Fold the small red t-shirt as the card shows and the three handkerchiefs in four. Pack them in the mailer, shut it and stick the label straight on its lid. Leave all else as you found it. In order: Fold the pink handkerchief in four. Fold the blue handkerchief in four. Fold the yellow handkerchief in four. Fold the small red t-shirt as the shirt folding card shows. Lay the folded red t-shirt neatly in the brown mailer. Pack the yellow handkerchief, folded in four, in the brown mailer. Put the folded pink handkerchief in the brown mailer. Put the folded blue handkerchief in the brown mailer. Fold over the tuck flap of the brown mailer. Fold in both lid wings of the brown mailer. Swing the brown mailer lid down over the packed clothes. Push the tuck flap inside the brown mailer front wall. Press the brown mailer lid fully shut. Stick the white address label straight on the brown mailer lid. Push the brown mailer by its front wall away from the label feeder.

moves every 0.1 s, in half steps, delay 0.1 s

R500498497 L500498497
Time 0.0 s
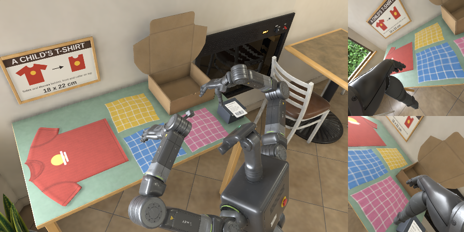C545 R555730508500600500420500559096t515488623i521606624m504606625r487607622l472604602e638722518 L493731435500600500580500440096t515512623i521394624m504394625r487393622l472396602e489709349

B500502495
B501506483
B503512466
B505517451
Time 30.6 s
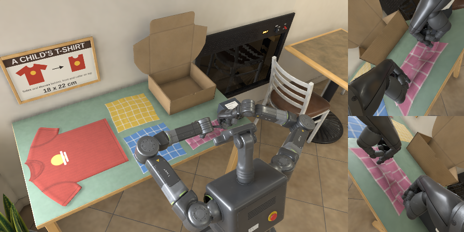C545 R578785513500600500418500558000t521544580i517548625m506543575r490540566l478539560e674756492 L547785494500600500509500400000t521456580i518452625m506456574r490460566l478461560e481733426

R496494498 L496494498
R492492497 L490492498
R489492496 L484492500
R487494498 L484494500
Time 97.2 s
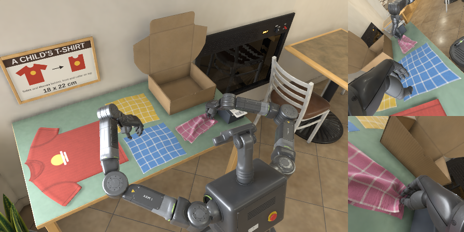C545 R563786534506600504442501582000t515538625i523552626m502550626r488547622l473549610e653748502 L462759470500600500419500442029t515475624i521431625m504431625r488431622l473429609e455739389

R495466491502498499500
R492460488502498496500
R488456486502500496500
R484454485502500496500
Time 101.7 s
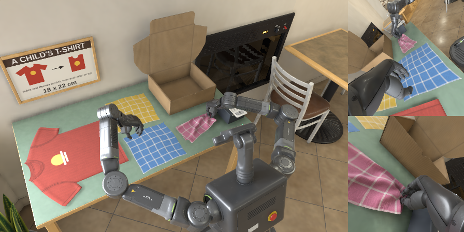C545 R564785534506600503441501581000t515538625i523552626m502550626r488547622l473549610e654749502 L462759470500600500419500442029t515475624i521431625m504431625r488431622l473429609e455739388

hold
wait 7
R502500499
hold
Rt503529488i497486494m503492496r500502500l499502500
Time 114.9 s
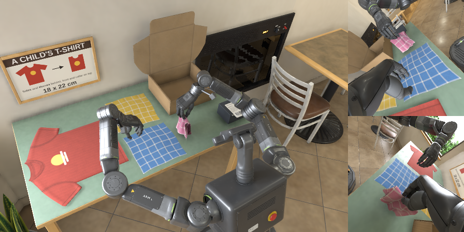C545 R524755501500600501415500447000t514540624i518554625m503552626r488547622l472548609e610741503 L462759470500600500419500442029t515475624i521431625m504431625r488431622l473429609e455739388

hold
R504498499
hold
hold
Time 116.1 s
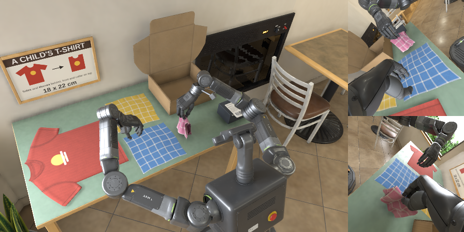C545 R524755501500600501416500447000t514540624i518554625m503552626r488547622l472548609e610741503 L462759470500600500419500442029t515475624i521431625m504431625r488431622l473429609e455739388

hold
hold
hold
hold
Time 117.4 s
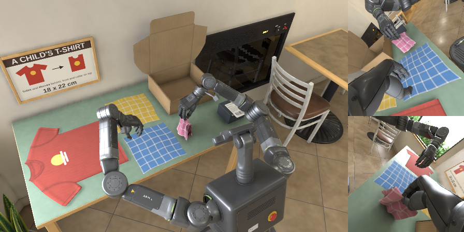C545 R526759502488599492416486448000t514540624i518554625m503552626r488547622l472548609e618749505 L462759470501600500419500442029t515475624i521431625m504431625r488431622l473429609e455739388

R522522513490502516500
R530524516490502516500
R537528521489502515500
R542532524489502515500
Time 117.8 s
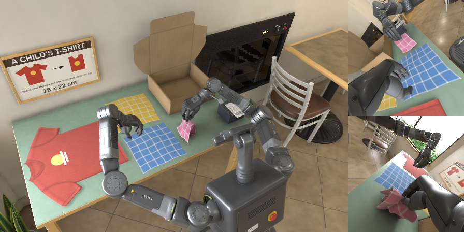C545 R530764505476596486418472450000t514540624i518554625m503552626r488547622l472548609e628759506 L462759470500600500419500442029t515475624i521431625m504431625r488431622l473429609e455739388

R544532526492500515500
R541532526493500514500
R538532523494500511500e539528493
R536532519494500508500
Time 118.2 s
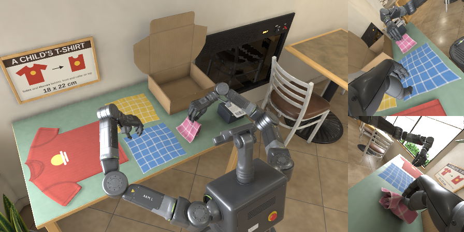C545 R539771510466592480421461453000t514540624i518554625m503552626r488547622l472548609e638767504 L462759470500600500419500442029t515475624i521431625m504431625r488431622l473429609e455739388

R533528519494500508500
R533528519494500508500
R531526518497500505500
R530522516498500504500
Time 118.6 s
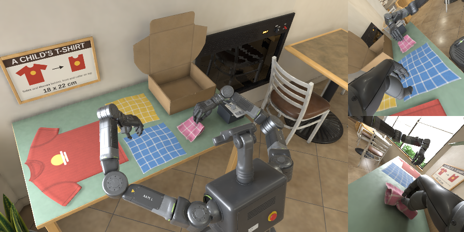C545 R545778515461589476423454455000t514540624i518554625m503552626r488547622l472548609e644772502 L462759470500600500419500442029t515475624i521431625m504431625r488431622l473429609e455739388

R529518515
R525516513
R522514510
R519510510
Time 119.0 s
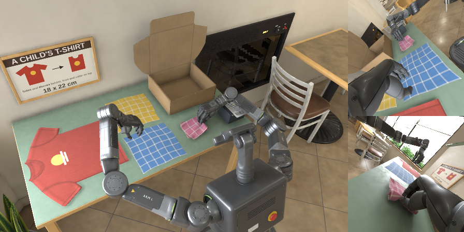C545 R551782518460588476424453455000t514540624i518554625m503552626r488547622l472548609e647774501 L462759470500600500419500442029t515475624i521431625m504431625r488431622l473429609e455739388

R514508507
hold
hold
hold
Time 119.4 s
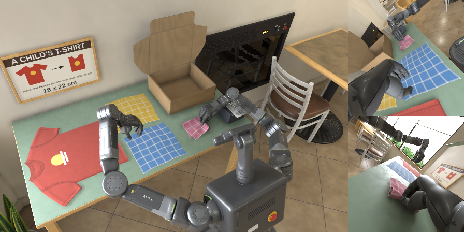C545 R553784519460588476424453455000t514540624i518554625m503552626r488547622l472548609e648774501 L462760470500600500419500442029t515475624i521431625m504431625r488431622l473429609e455739388

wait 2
Rt504526488l501501500
Rt503519492i501489495m502495497r500503500l500503500
Rt502505498i502498499m501501499r500506499l501506500
Rt501497501i502503500m501505500r500510500l500510500
Rt500495501i502504500m500505500r500507500
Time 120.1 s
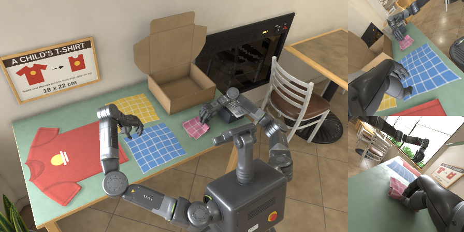C545 R553784519460588476424453455000t515540624i520555625m504554625r488551621l473553609e648774501 L462759470500600500419500442029t515475624i521431625m504431625r488431622l473429609e455739388

Rt500494501r500506500l500506500
Rt500497500
hold
R500496500t500498500i500503500m500503500r500504500l500503500
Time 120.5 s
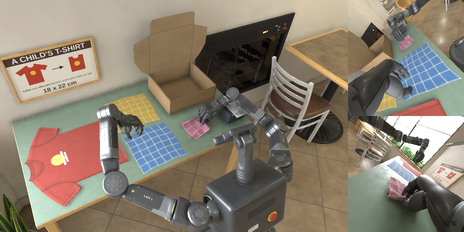C545 R553784519460588476424453455008t515535624i521558625m504558626r488558621l473560609e648774501 L462759470500600500419500442029t515475624i521431625m504431625r488431622l473429609e455739388

R500494500t500497500l500503500
R502494499t500497500r500503500l500503500
R502492499t500495500i500504500m500504500r500504500l500505500
R503488500t500497500i500503500m500503500r500503500l500503500
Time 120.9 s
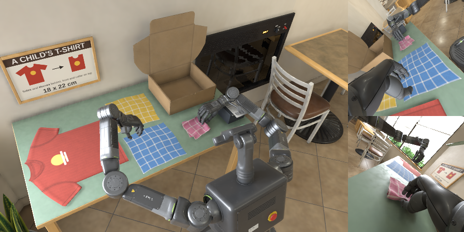C545 R553783519460588475424453455015t515531624i521562625m504562626r488563621l473565609e648774501 L462759470500600500419500442029t515475624i521431625m504431625r488431622l473429609e455739388

R504484499505500496500t500496500i500505500m500505500r500504500l500504500
R506480500506500492500i500503500m500502500
R507476502506502489500t500496500i500504500m500504500r500504500l500504500
R507472502506502489500e494470508
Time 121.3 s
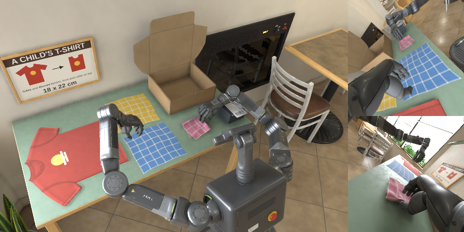C545 R554779520464591479422458454024t515527624i521567625m504566626r488567621l473569609e647771502 L462759470500600500419500442029t515475624i521431625m504431625r488431622l473429609e455739388

R507468502506500489500t500496500i500503500m500504500r500504500l500504500
R506466500506502489500
R503468497505516488500i500502500
R503468495505528488500l500501500
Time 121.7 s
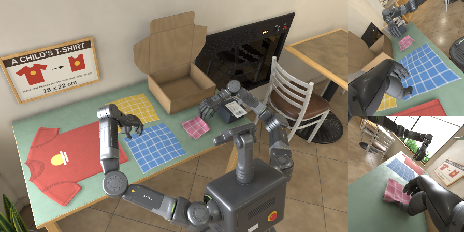C545 R555773521472595484416468456031t515524624i521570625m504570626r488571621l472573609e647764503 L462759470500600500419500442029t515475624i521431625m504431625r488431622l473429609e455739388

R505466493505534488500t500499500
R505464490504536486500m500501500r500501500l500501500
R506462489504536486500
R505462488505534488500t500499500i500501500
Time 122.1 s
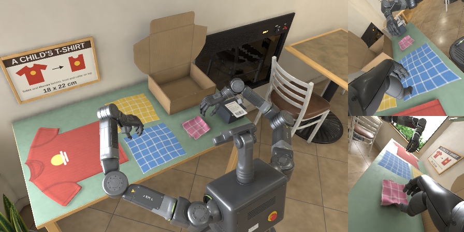C545 R556766519479598494405478479033t515523624i521570625m504571626r488572621l472573609e652758502 L462759470500600500419500442029t515475624i521431625m504431625r488431622l473429609e455739388

R505460488505534488500
R505460488504532489500e504462499
R503476492502520493500
R502490496
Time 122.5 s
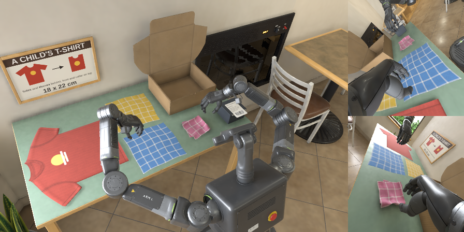C545 R557759518486599500401486499034t515523624i521571625m504571626r487572621l472574609e654751502 L462759470500600500419500442029t515475624i521431625m504431625r488431622l473429609e455739388

hold
hold
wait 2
R500498497
R500498497
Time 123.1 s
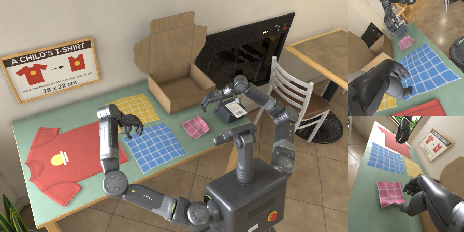C545 R557759517486599500401486499034t515523624i521571625m504571626r487572621l472574609e654751502 L462759470500600500419500442029t515475624i521431625m504431625r488431622l473429609e455739388

hold
R500498497
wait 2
R502490496 L503490497501500502500e502506506
R503472495e486500499 L503472495e506510513
R505454493501500502500e476498497 L505454493501500502500e513502521
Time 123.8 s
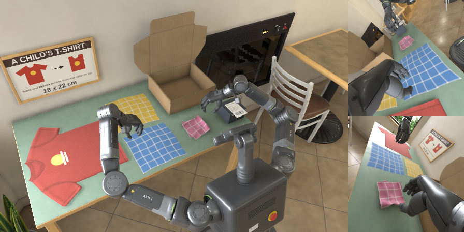C545 R557756517486599500401486499034t515523624i521571625m504571626r487572621l472574609e653751502 L463757470500600501419500442029t515475624i521431625m504431625r488431622l473429609e456739389

R503446495e473488494 L503446495501500502500e521492527
R503444497e475474490 L503444497e525480526
R502456499e481472487 L502456499e524472522
R500464500e485470486 L500464500e523470517
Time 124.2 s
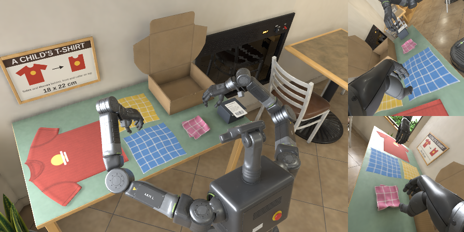C545 R558746516485599501401485499034t515523624i521571625m504571626r487572621l472574609e649746500 L463745469499600502419500442028t515475624i521431625m504431625r488431622l473429609e460736393

R500460500e485468486 L500460500e524466516
R500460500e485468486 L502460499e524464516
R499462498e483470486 L502462499500500500500e526464517
R500464500e483470486 L500464500e529464518
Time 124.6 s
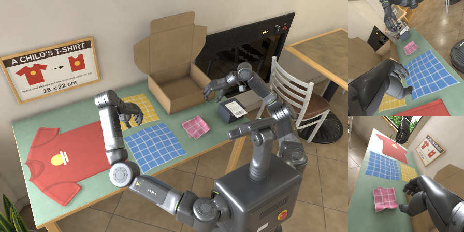C545 R558737517485599500401485499034t515523624i521571625m504571626r487572621l472574609e646739497 L463737469500600501419500442028t515475624i521431625m504431625r488431622l473429609e465728396

R498472501e484476485 L500474503e529466518
R500488503499500498500e482490489 L500488503497500500500e524482519
R498500501e485504495 L498500501e514498517
hold
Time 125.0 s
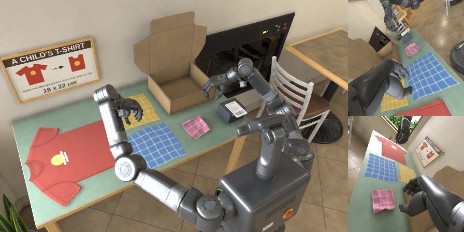C545 R557735517486599500401486499034t515523624i521571625m504571626r487572621l472574609e643737494 L462735470500600500419500442028t515475624i521431625m504431625r488431622l473429609e470724399

hold
hold
hold
B502503500
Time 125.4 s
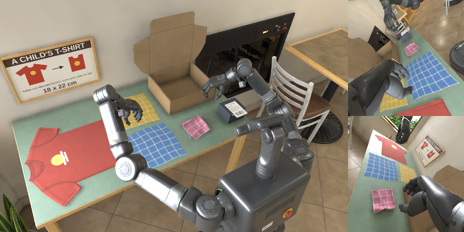C545 R557734517486599500401486499034t515523624i521571625m504571626r487572621l472574609e643737494 L462735470500600500419500442028t515475624i521431625m504431625r488431622l473429609e470725399

B508511499
B517521499
B526532498
B532540498
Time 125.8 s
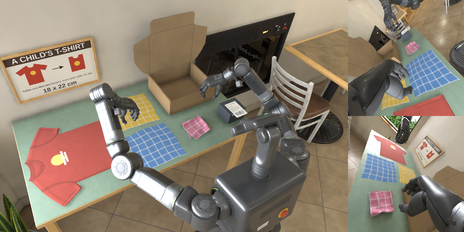C545 R548734519486599500401486500034t515523624i521571625m504571626r487572621l472574609e632737495 L453734472499600500418500442028t515475624i521431625m504431625r488431622l473429609e459724402

L493502498 B535545498
B537547498
B536545498
B531539498
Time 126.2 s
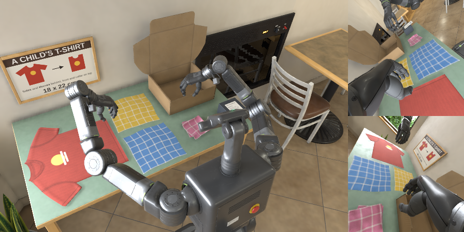C545 R522734522486599500401486500034t515523624i521571625m504571626r487572621l472574609e608737498 L427735476500600500418500442028t515475624i521431625m504431625r488431622l473429609e434724405

B524531498
B517521499
B509510500
hold
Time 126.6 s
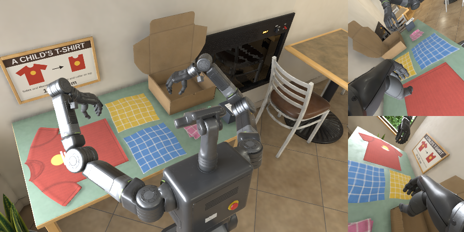C545 R509734524486599500401486501034t515523624i521571625m504571626r487572621l472574609e596737500 L414735478500600500418500443028t515475624i521431625m504431625r488431622l473429609e421725407

hold
hold
hold
hold
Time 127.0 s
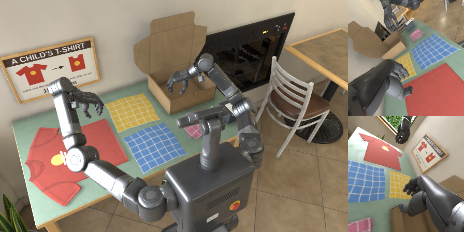C545 R511734524486599500401486501034t515523624i521571625m504571626r487572621l472574609e596737500 L416734478500600500418500443028t515475624i521431625m504431625r488431622l473429609e421725408

hold
hold
hold
hold
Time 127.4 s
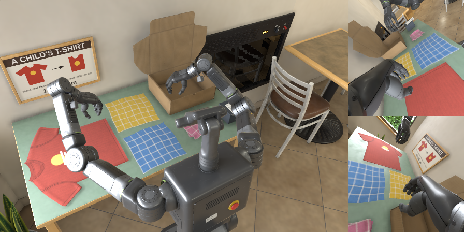C545 R510734524486599500401486500034t515523624i521571625m504571626r487572621l472574609e596737500 L415734478500600500418500443028t515475624i521431625m504431625r488431622l473429609e421725408

hold
R499502490499504498500 L509500495500492500500
R496504480500510497500 L522502492500486500500t500501500r500499500l500499500e487522476
R493506474500512497500 L531504487500482500500
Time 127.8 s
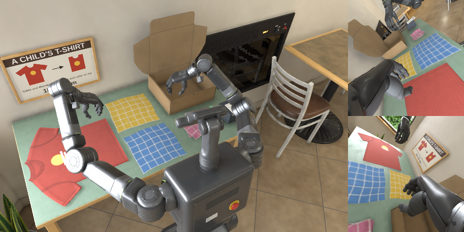C545 R510735523487599500401487504034t515523624i521571625m504571626r487572621l472574609e596737500 L417735478500600500421500439029t515475624i521431625m504431625r488431622l473429609e420727405

R494506471499514496500 L532506485500478500500i500499500m500499500
R494510471499516496500 L536510487500474500500
R492514470500516494500 L539512487500472500500t500501500i500499500r500499500l500499500
R492516467499518493500 L542514485500470500500
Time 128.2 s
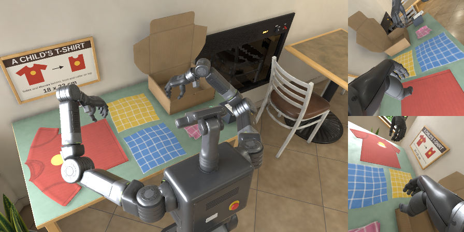C545 R509738517491600501402491515034t515523624i521571625m504571626r487572621l472574609e597738500 L425737475499600500434499425030t515476624i521431625m504430625r488430622l473428609e417734398

R492516467498520494500 L544516483502470499500t500501500i500499500m500499500
R494520466498520494500 L548520485502468499500
R494522466499520493500 L546522486499464498500t500501500i500499500m500499500r500499500l500499500
R494524466499522493500 L549524486499464498500i500499500
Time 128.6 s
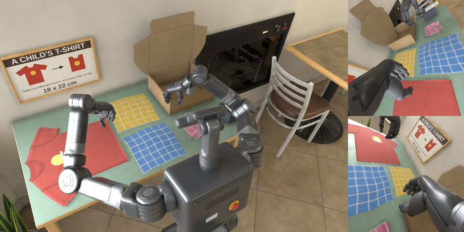C545 R507742510496600501405496530034t515523624i521571625m504571626r487572621l472574609e596739500 L434742472499600500454500411032t515477624i521430625m504429625r487429622l473427609e415741392

R495526467499522493500 L550524488500464500500m500499500l500499500
R499528469499524496500 L549526489500464500500
R501528470499524498500 L547528491500464500500
R500532473499524498500 L547532491500464500500
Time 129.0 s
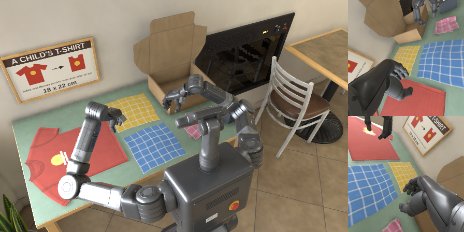C545 R506749503499600500411499546034t515523624i521571625m504571626r487572621l472574609e595741499 L444748470499600500479500402033t515477624i521429625m504428625r487428622l473426609e415745388

R499534474500522500500 L547534491500464500500
R499534474500522500500 L543534492502466499500
R502534475500520500500 L542536493499468498500
R503532479500520500500 L539536493499470498500
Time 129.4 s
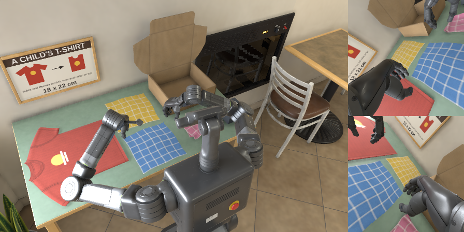C545 R506756498499600500420500560034t515523624i521571625m504571626r487572621l472574609e594745498 L453756468500600500504500400034t515477624i521429625m504428625r487428622l473426609e417750389

R503534482500518500500 L536534495500472500500
R501532483500516500500 L531532497500474500500
R502528485500516500500 L529530496500476500500e512512516
R504524489500514500500 L526528496500480500500
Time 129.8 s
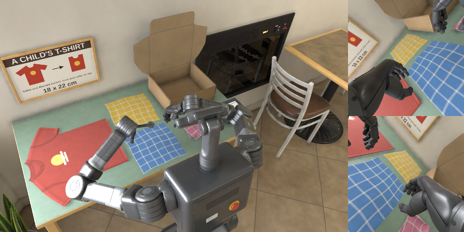C545 R507764495499600500429500570034t515523624i521571625m504571626r487572621l472574609e593749497 L460763468500600500524500403034t515477624i521429625m504428625r487428622l473426609e420754393

R502520490500510500500 L521522497500484500500
R502512493502506499500 L514512498500490500500
hold
R502498499500500500500
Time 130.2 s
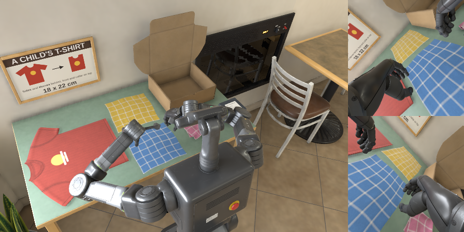C545 R507767493500600500432500574034t515523624i521571625m504571626r487572621l472574609e592751497 L463767468500600500532500405034t515477624i521429625m504428625r487428622l473426609e421755395

hold
hold
Le485472495
Le474444488
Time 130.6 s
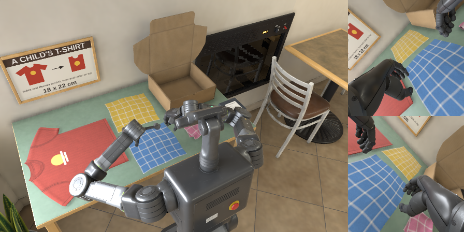C545 R507767494500600500432500574034t515523624i521571625m504571626r487572621l472574609e593751497 L463767468500600500532500405034t515477624i521429625m504428625r487428622l473426609e420753394

R500496497 Le471432485
Le475432487
Le480434489
Le484432490
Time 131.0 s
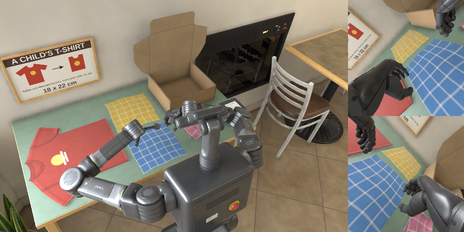C545 R507767493500600500432500574034t515523624i521571625m504571626r487572621l472574609e593751497 L463767467500600500532500405034t515477624i521429625m504428625r487428622l473426609e415739392

Le488434492
Le491434492
Le495436494
Le499454496
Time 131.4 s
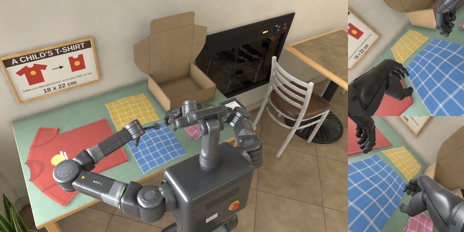C545 R507767493500600500432500574034t515523624i521571625m504571626r487572621l472574609e593751497 L463767468500600500532500405034t515477624i521429625m504428625r487428622l473426609e413725390

hold
hold
hold
hold
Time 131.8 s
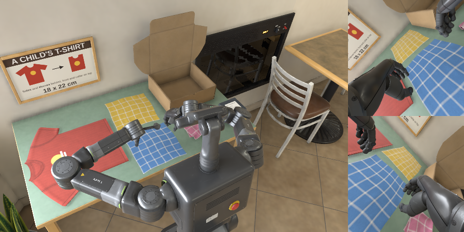C545 R507767493500600500432500574034t515523624i521571625m504571626r487572621l472574609e593751497 L463767467500600500532500405034t515477624i521429625m504428625r487428622l473426609e413722390

Re501492504
Re509470511
Re517448514
Re520434514
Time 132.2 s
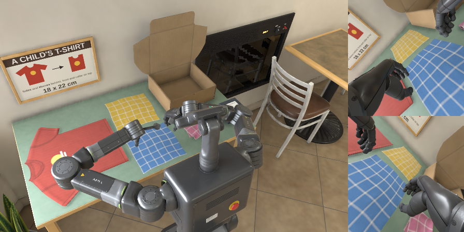C545 R507767493500600500432500574034t515523624i521571625m504571626r487572621l472574609e595745499 L463767468500600500532500405034t515477624i521429625m504428625r487428622l473426609e413722390

R502498499e518432511
Re515434508
Re512434505
Re510434502
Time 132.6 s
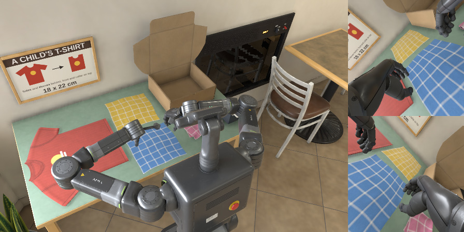C545 R507767493500600500432500574034t515523624i521571625m504571626r487572621l472574609e598730501 L463767467500600500532500405034t515477624i521429625m504428625r487428622l473426609e413722390

Re508434501
Re503434497
Re503452497
hold
